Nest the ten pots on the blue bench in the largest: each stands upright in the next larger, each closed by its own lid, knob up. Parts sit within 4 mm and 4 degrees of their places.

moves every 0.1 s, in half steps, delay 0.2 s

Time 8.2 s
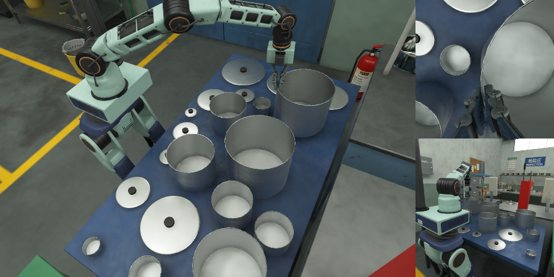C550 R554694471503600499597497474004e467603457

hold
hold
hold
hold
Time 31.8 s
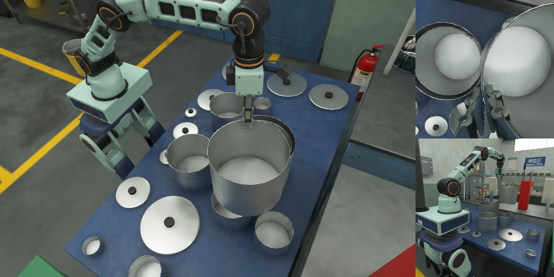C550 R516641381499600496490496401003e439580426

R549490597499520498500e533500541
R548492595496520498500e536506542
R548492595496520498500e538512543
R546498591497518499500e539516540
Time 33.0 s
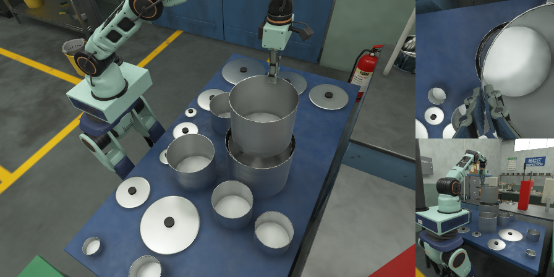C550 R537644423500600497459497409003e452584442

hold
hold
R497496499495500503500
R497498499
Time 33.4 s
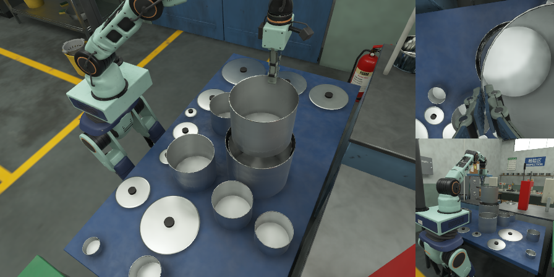C550 R537645423499600498459498409003e452584442

R497518499496500505500
R496542498497500506500
R498558497
R498564497496500505500
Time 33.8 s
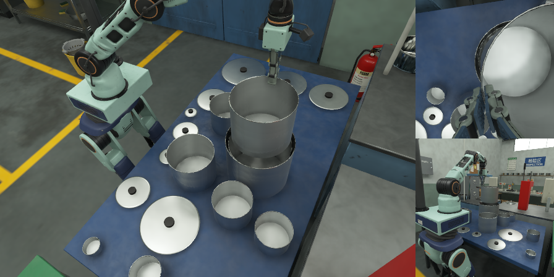C550 R537648423498600497459496409003e453585442

R497564499
R498566501
R498566501
R497564499
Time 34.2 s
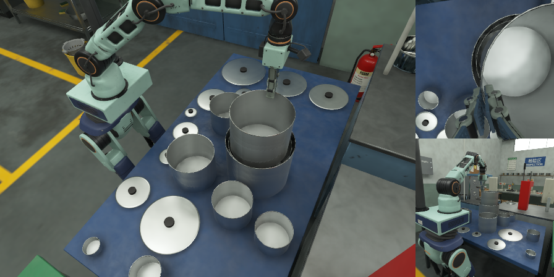C550 R537663422496600497459496409003e454587441

R497564499
R498564501
R498554501
R500538500
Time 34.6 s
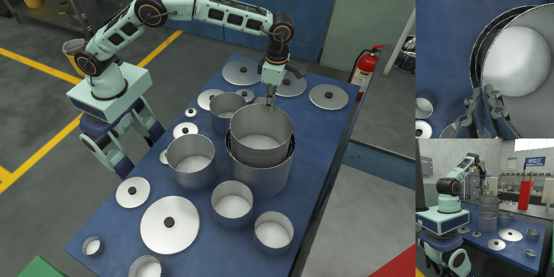C550 R537679422496600497459496409003e456590440

R498518501
R498502501
hold
hold
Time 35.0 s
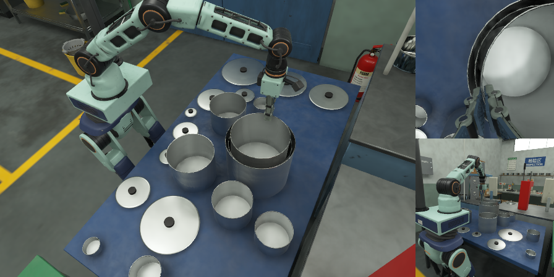C550 R537687422496600497459496409003e457592439

hold
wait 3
R497496502
hold
hold
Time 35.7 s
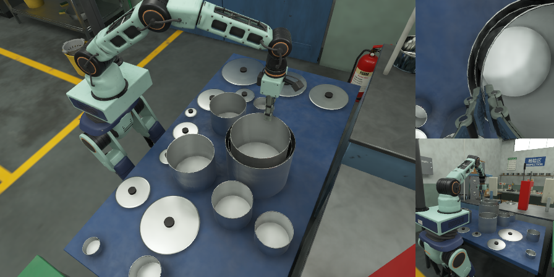C550 R537686422496600497459496409003e457591439

hold
hold
R499498494500500500500
R498502489501500497500
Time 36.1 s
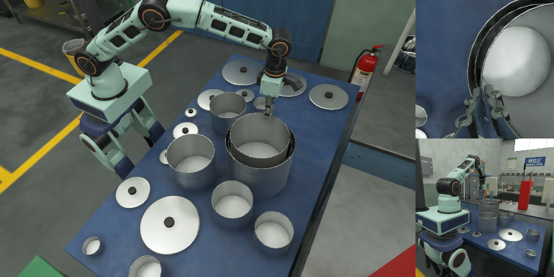C550 R537686422496600497459496409003e457591439

R496506489502500496500
R498506492503500498500
R499512494
R498520497
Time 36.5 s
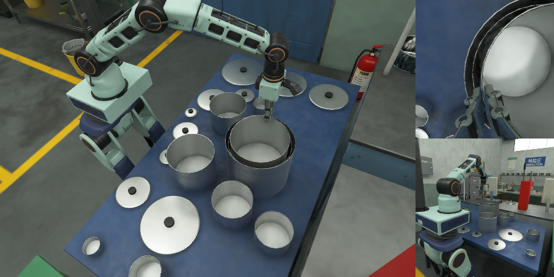C550 R536688420499600502459502409003e455591436

R497518499
R497510499497500502508
R499502498
hold
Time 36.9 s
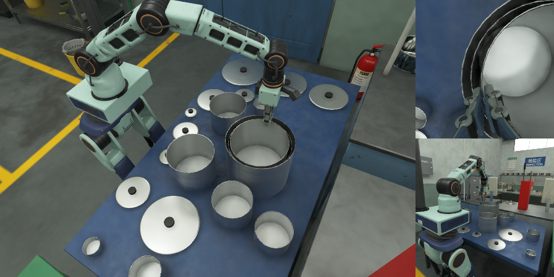C550 R536693420499600502459502409003e456593435

R499496498502500499500
R499496498505500497500
R499496498505500497500
R499496498503500498500
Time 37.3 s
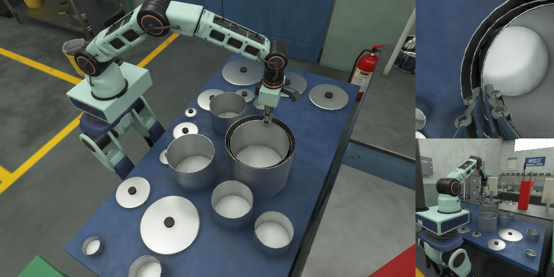C550 R536693420499600504459503409004e456593434

R499496498503500498500
R499496498503500498500
R499496498503500498500
hold
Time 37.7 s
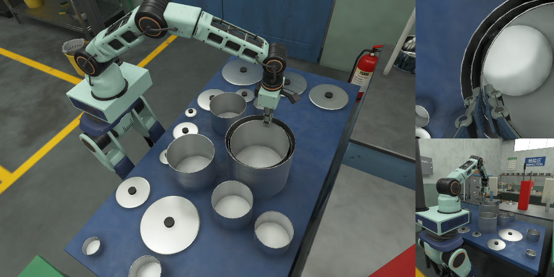C550 R536693420501600507459506409004e455593433

hold
hold
hold
R499500498505500497510
R499500498505500497506
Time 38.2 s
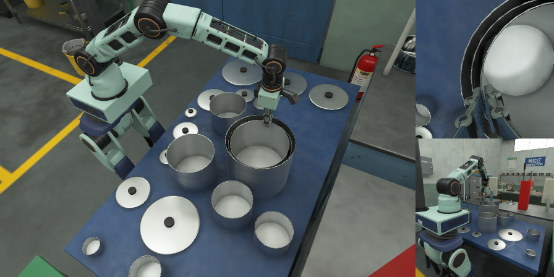C550 R536693420501600508459508409004e455593432

R498500501
hold
hold
hold
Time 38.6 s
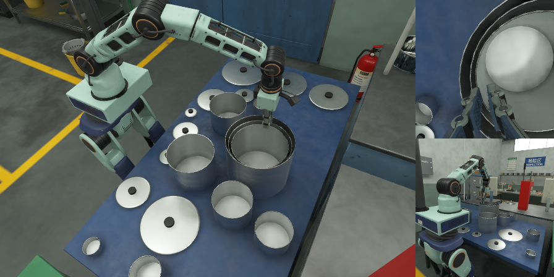C550 R536693420503599510459510409012e454593431

hold
hold
R500502500
hold
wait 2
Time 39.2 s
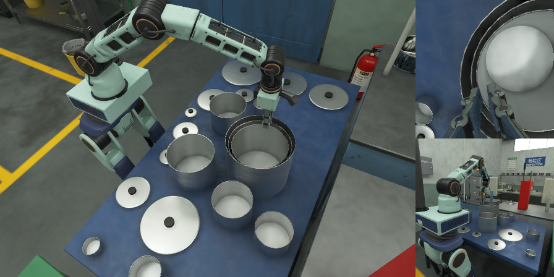C550 R536693420503599510459510409012e454593431

R495502503497494499488
R488504503496484500500
R480506505494476501500
R477506504491470501500
R477508504491468501500
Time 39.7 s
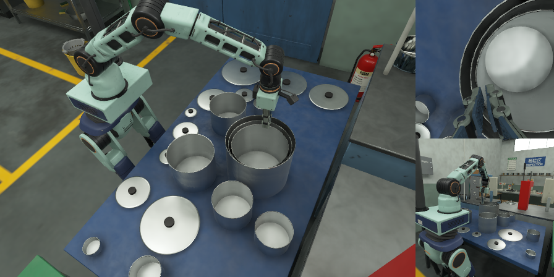C550 R535694420502600509465509407002e454592431

R477506504491470501500
R479506503492474502500
R484504505494480501500
R492502507497488499500
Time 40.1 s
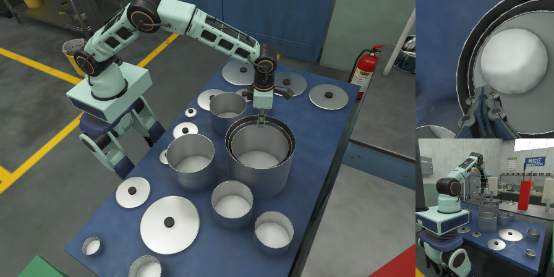C550 R530695421501600503487503401000e451587433

R496502509
R499500510
R500500512
R500500507
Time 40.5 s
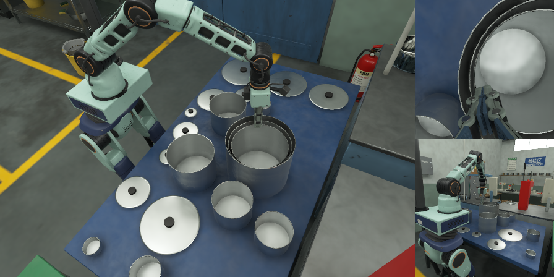C550 R527696423501600500497500400000e450585434

R499500505501498502500
R500500500
R500500496500500500500
R500500493
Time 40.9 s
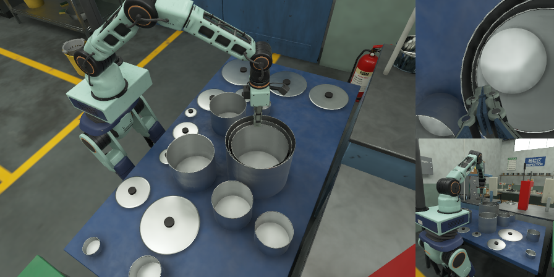C550 R527696423500600500497500400000e450585434

hold
hold
hold
R497500474500504500500
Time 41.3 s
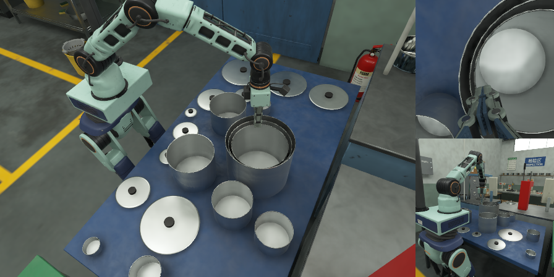C550 R527696422500600500497500400000e450586434

R492500447500510500500
R485504418501520502500
R483510402501528502500
R480516394502532499500
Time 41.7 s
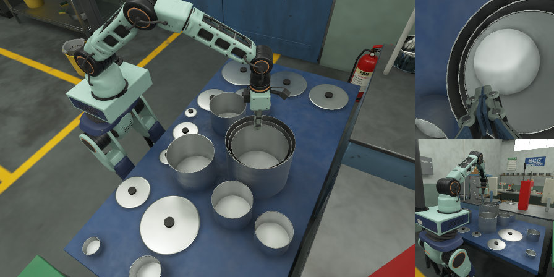C550 R527696417500600500494500400000e450586432

R479516395500532500500
R477510407500530500500
R478508425499526498500
R482504448499516498500
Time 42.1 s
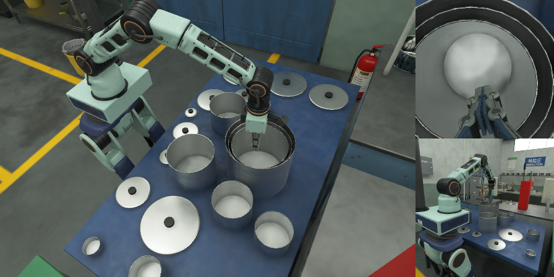C550 R522699392499600501469500405000e448593421

R487502470500508500500
R493502483
R494500490
R496500493
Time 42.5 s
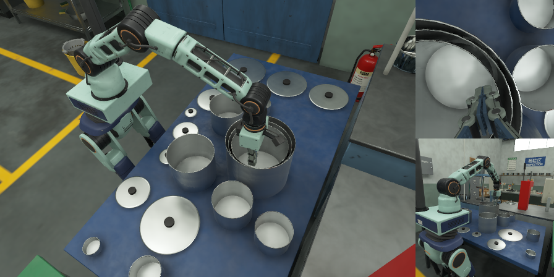C550 R518700382500600501458501409000e447594418

R498500497
R503500505
R505500509
hold
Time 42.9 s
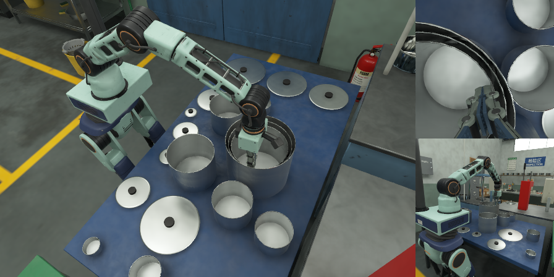C550 R518700381500600501458501409000e447594418

R502500503
hold
hold
R498474501
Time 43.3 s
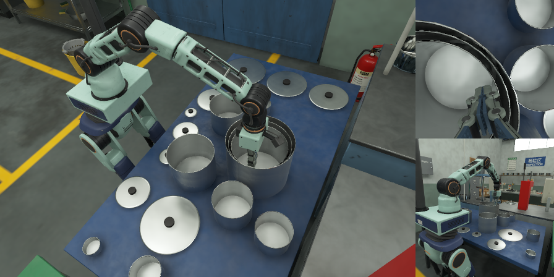C550 R518700382500600501458501409000e447594418

R497444502500500500540
R489422504500502500540
R474418508500504500540
R445446520500506500540
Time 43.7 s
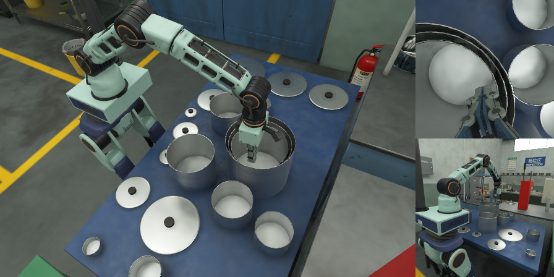C550 R517689383500600501458501409005e444589420

R416480530500510500540
R401502536500512500540
R399508537501512502540
R399516537501512502540
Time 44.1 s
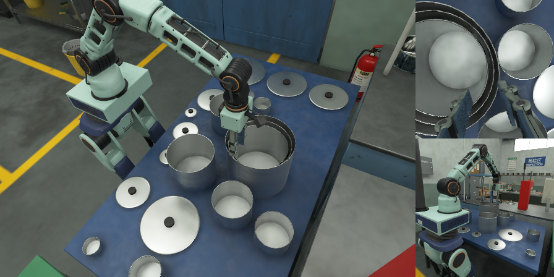C550 R504683388501600500453500412052e435577424

R401522536501512502540
R403532535501512502526
R408542532501512502500
R416552530501510502500
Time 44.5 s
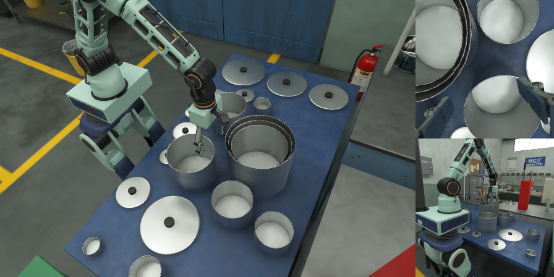C550 R479688397501600500444500417114e420563433

R430556527501508502500
R454552517501506502500
R477540509
R492522502
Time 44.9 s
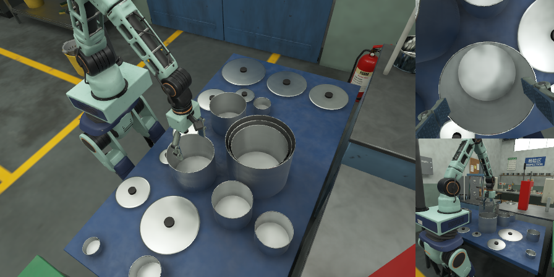C550 R464699402501600500438500421113e417562434

hold
R500500500
hold
R500504500
R501528502
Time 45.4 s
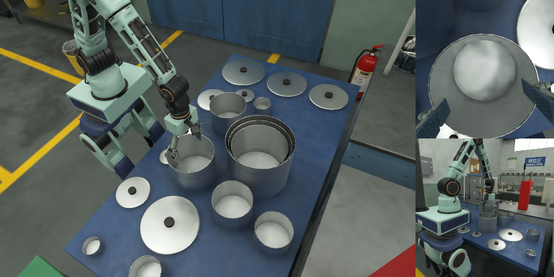C550 R463702403500600500438500421113e418563433

R502554503
R501576502
R500586500
R500582500
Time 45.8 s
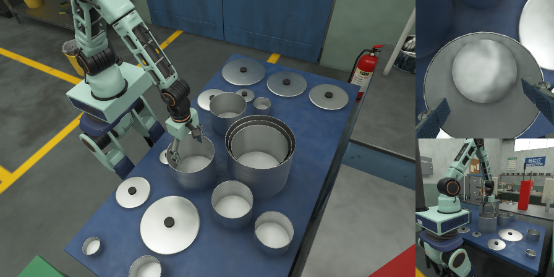C550 R463710403500600500438500421113e425568428

R500572500
R500550500
R500532500500500500521
R502514499
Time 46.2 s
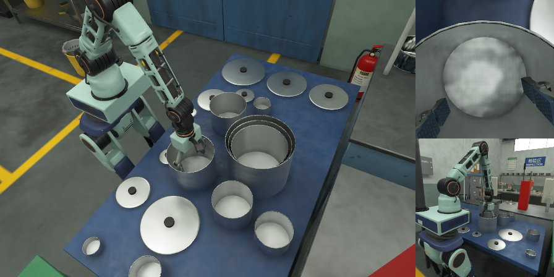C550 R463727403500600500438500421113e434578422

hold
hold
hold
hold
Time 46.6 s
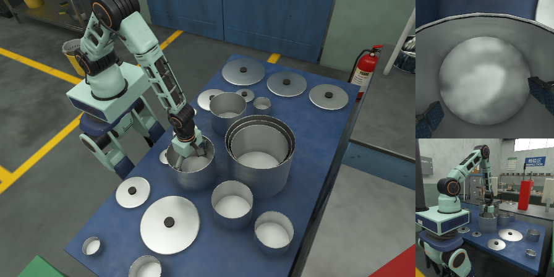C550 R463730403500600500438500421131e435579421

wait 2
R500482500500500500506
R500468500
R500464500
R501474502
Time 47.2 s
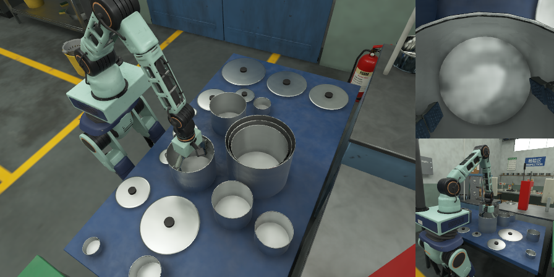C550 R463728403500600501438500421132e433577422

R500484500
hold
hold
hold
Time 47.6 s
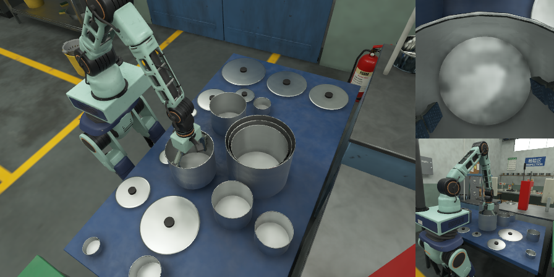C550 R463724403500600501438500421133e431575423

hold
R504470500
R509440499
R512412500e452452532
R514396501500498500500e444448539
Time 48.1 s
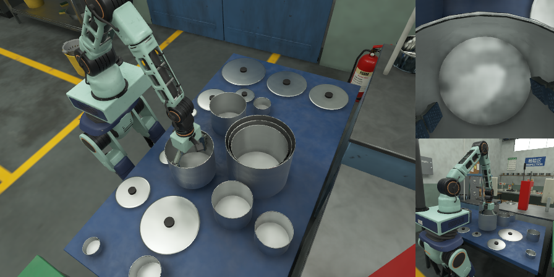C550 R464720403500600501438500421133e428571426

R515388498e443450545
R516388500500498500500e448458546
R516388500500498500500e452464544
R521388500
